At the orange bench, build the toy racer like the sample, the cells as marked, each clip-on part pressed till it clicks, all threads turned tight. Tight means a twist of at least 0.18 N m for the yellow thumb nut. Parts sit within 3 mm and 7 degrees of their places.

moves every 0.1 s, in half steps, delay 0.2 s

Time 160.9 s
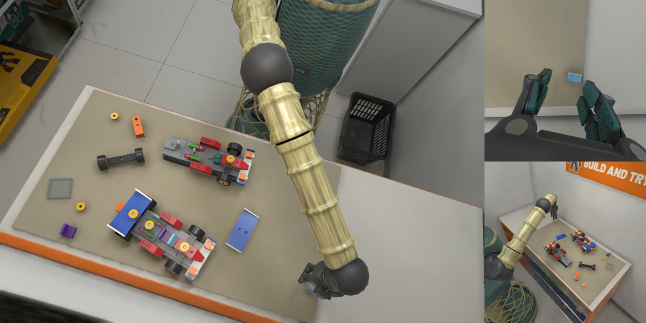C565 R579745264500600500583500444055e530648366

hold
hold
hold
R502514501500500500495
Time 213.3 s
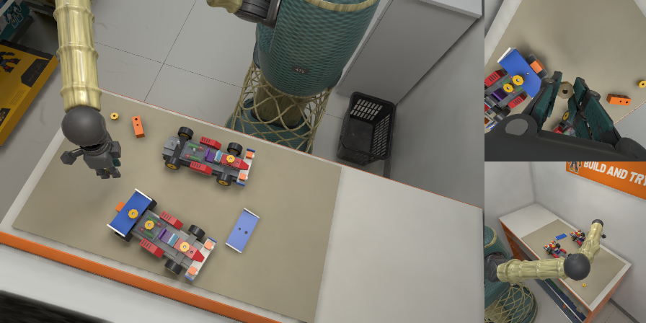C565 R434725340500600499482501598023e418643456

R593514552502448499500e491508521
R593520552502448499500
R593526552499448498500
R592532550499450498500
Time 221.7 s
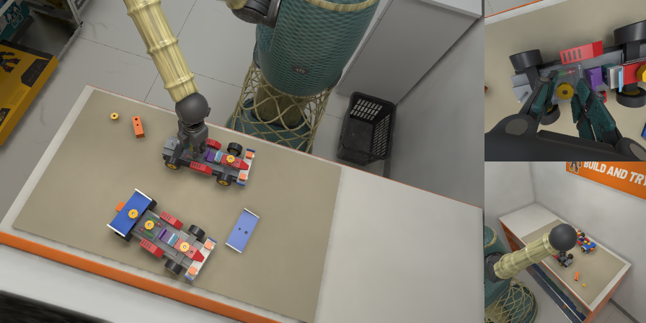C565 R487750371501600499575498434034e438616450

R500500500501394502500e463544510
R500500500500396500500
R500500500500394500500e469540508
R502500499501396502500e471538508
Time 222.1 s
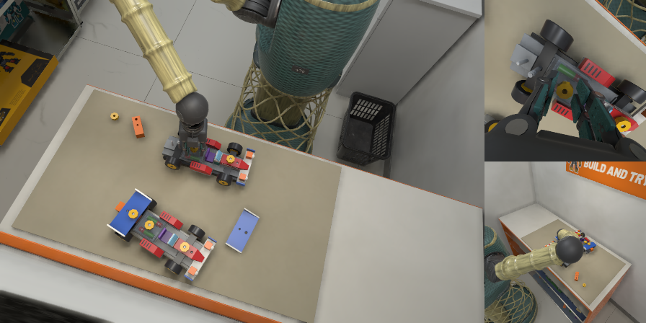C565 R487750371501600500600499510034e429627453

R502500499499396502500
R502500501500396500500e481530505
R502498499500396500500
R500500500501394502500e481530505
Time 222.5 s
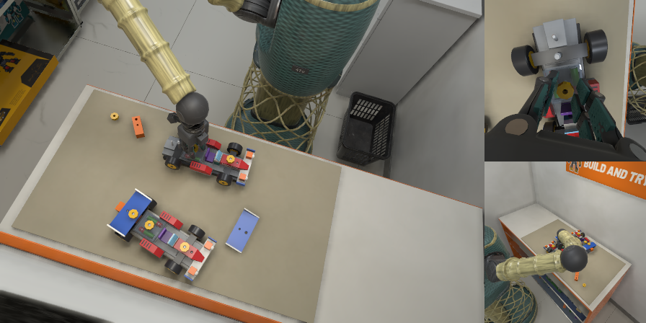C565 R487750371500600500562500579034e423635454

R500500500499396502500
R500500500500400500500e485526506
R502500499500400500500
R502500499501400502500e486524504
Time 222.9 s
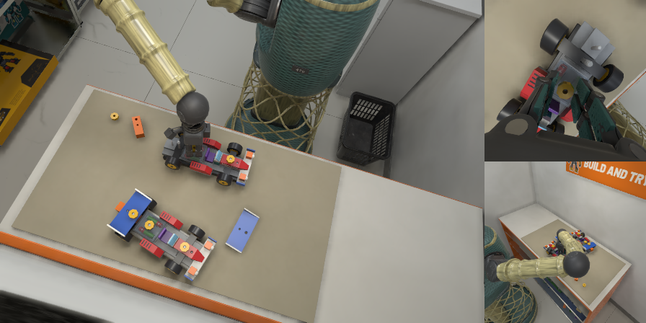C565 R487750371500600500496500600034e419641456

R502500499501400502500
R500500500500400500500e489522505
R500500500500420500466
R501500502500460500500
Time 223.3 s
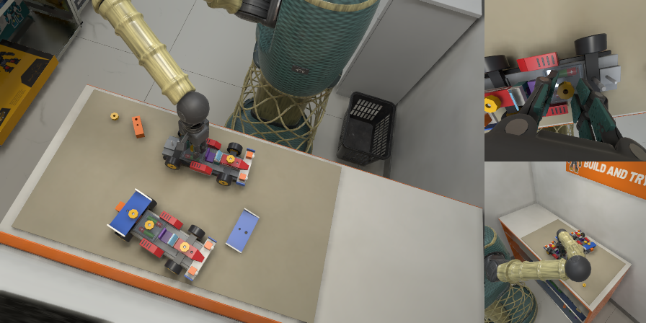C565 R487750371500600499428500569034e416646456

hold
hold
hold
hold
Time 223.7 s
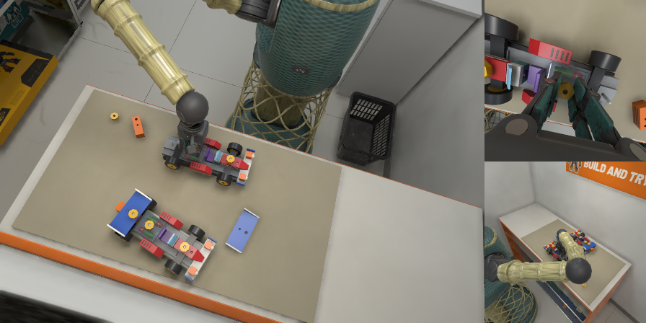C565 R487750371500600499404501529023e415648457

R502500499500518500500
R502500499500558500500e503492497
R502500499500590500500
R502500499500600500500e508480498
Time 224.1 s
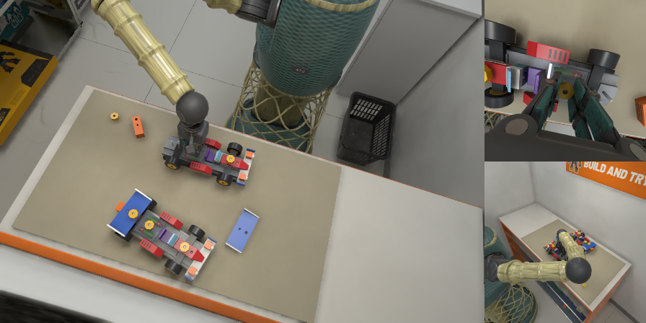C565 R487750371500600499408501540022e415648457

R502500499500600500500
R502500499499600498500e512478497
R502500499499600498500
R502500499499602498500e512478499
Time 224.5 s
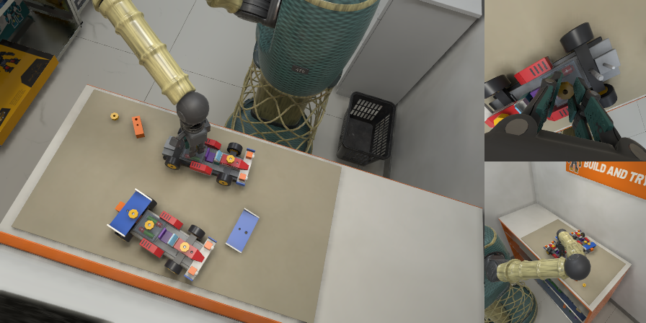C565 R487750371500600499453500588022e418644456

R502500499499604498500
R502500499499606498500e514476498
R502498499499606498500
R502498499499604498500e518472497
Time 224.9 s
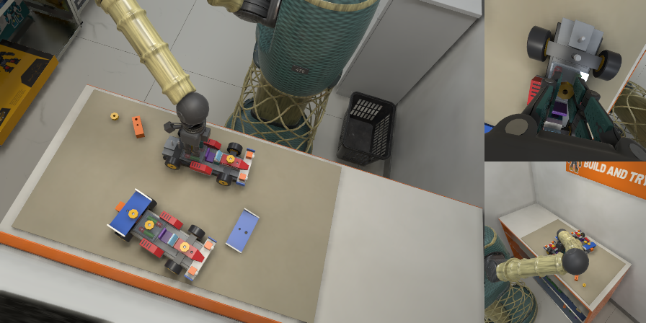C565 R487750371500600500528500596022e421638455

R502498499499604498500
R502498499499604498500e522468496
R502498499499606498500
R502498501499606498500e528462497
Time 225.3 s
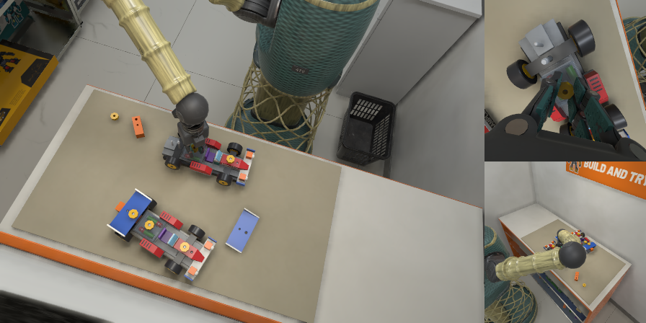C565 R487750371500600500593500537022e426631453

R502498501499604498500e530462496
R502498501499606498500e535458493
R502498501499608498500
R504498501499610498500e551450488
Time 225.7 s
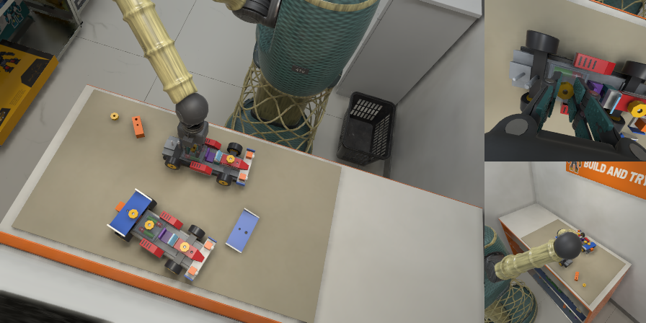C565 R487750371501600500591499458022e433622451

R504498501499610498500
R504498501499608498500e562448483
R504498501499610498500e567448480
R502498501499598498500e567452480
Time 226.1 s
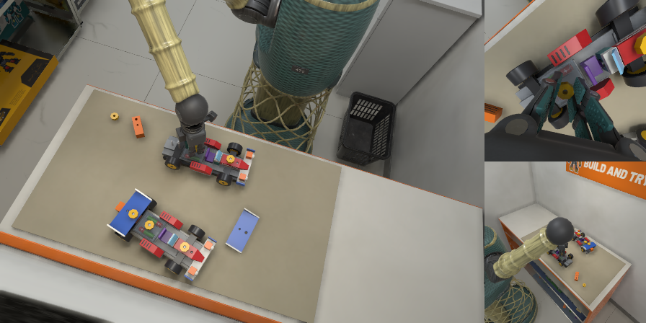C565 R487750370501600500530499404022e445610448

R502498501498570499500e552466486
R502498501500546500500
R502498501500538500500e529484492
R504498501500536500500
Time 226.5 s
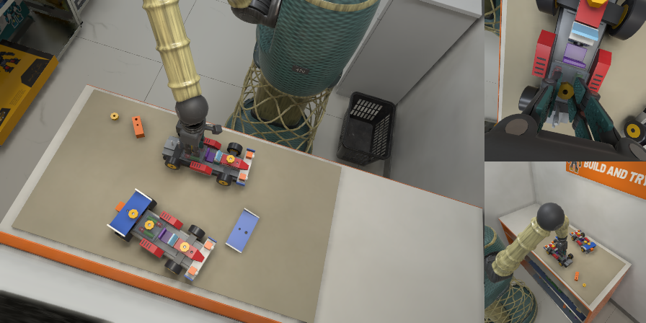C565 R487750370501600499467499406022e458601443

R504498501500536500500
R504498501500546500500e540480487
R504498501499576498500
R504498501499582498500e567472478
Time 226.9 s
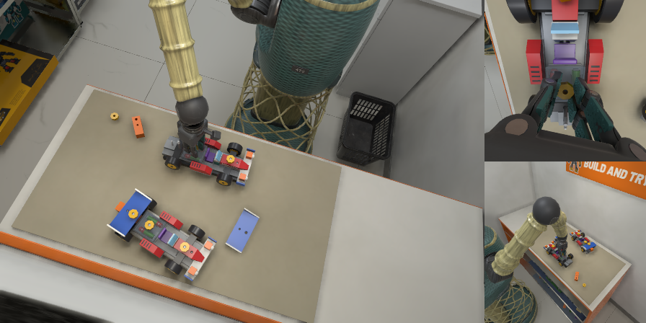C565 R487750370501600499444499417022e466597441

R504498501500548500500
hold
hold
R502498501500498500512
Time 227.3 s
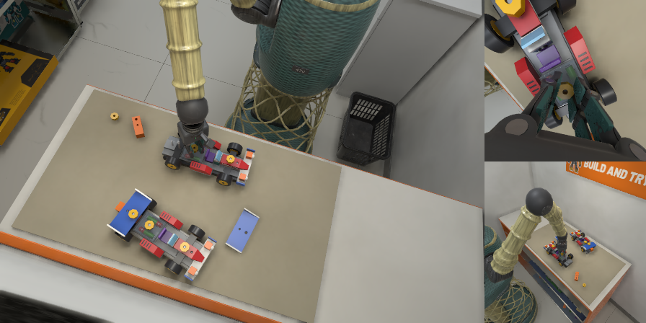C565 R487750370500600498411500453022e477592437

hold
hold
hold
R502500499500496500500
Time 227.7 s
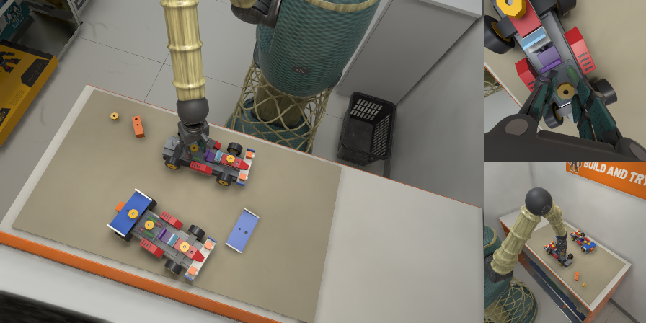C565 R487750370500600498412500453034e478592436

R502500499500462500500e464514512
R502500501500418500500e424530527
R498500501500394500500e407540533
R498500501500390500500e407548533
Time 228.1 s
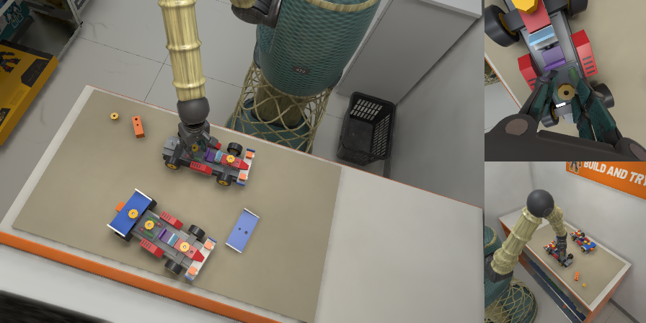C565 R488750370501600499423499436034e474593438

R502500499501392502500e409552531
R502500499499392502500
R500500500498390501500e422556525
R500500500500390500500e424562525
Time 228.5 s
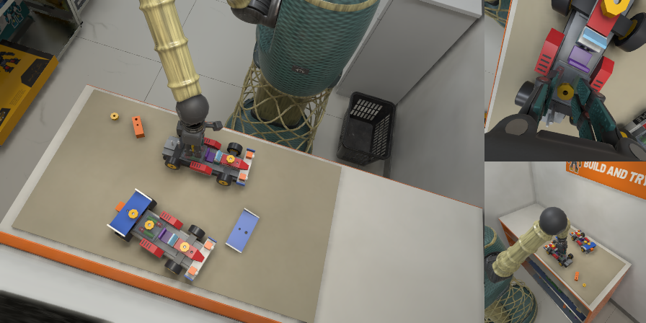C565 R488750371501600499497499400034e454603445

R500500500501390502500e435560520
R500500500501390502500
R502500499500392500500e452550515
R502500499500396500500e456550512
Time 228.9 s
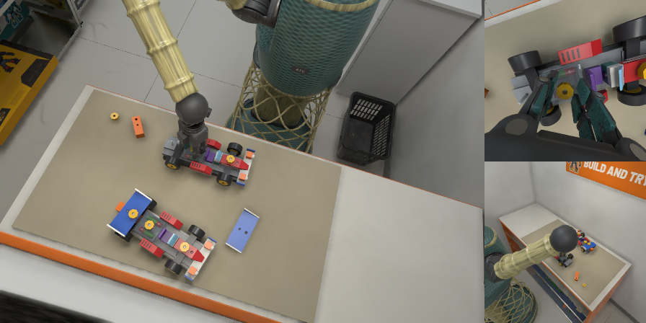C565 R487750371501600499565499424034e438616450

R500500500500396500500e461546510
R500500500501396502500e467542509
R502500499499394502500
R502500499498396501500e475536507
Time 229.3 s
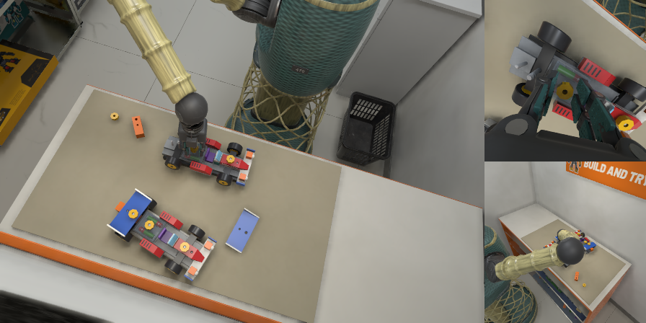C565 R487750371501600500600499495034e429626453

R500500500500394500500e473538507
R500500500501396502500
R502500499501396502500e481530505
R504500499501396502500
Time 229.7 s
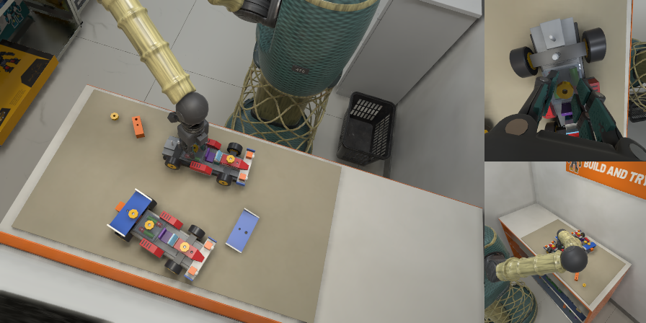C565 R487750371501600500572500569034e423635454

R502500499500396500500e483530505
R500500500500398500500
R500500500500398500500e485526506
R500498500501400502500
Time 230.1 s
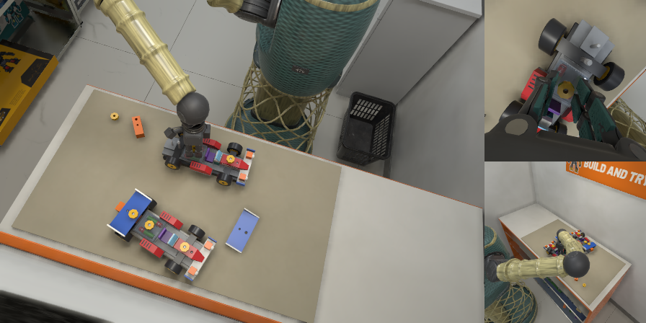C565 R488750370500600500490500600034e419641455

R502500501499400502500e485524506
R502500501498400501500
R500500500500402500466e489522505
R500500500500430500500
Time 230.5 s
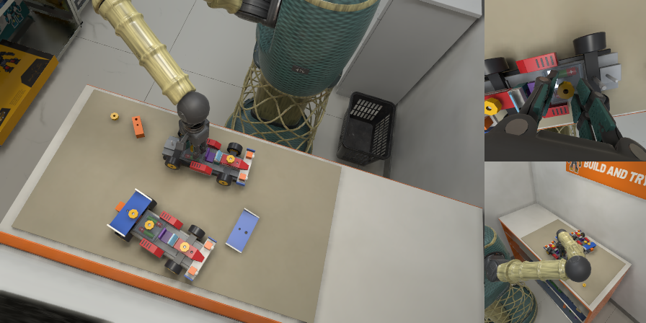C565 R488750371500600499424501565034e416646456

R502500499500472500500
hold
hold
R502498499500530500500
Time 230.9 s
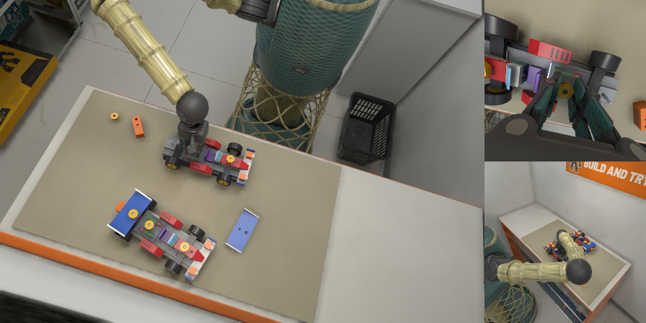C565 R487750371500600499404501529023e415649457

R502498499500572500500e507486496
R502498499500596500500
R502498499499600498500e511480495
R502498499499600498500
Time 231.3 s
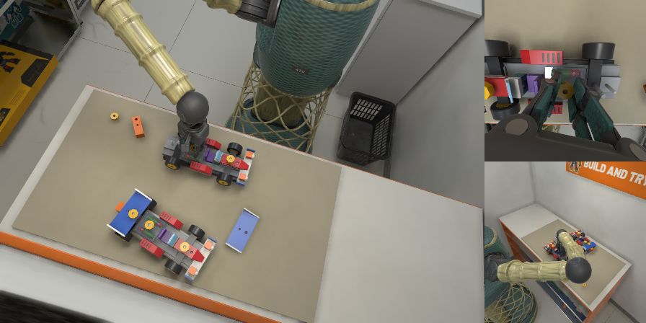C565 R487750371500600499420501561022e415648457

R502498499499600498500e512480497
R502498499499602498500
R502498499499602498500e510480499
R502498499499604498500
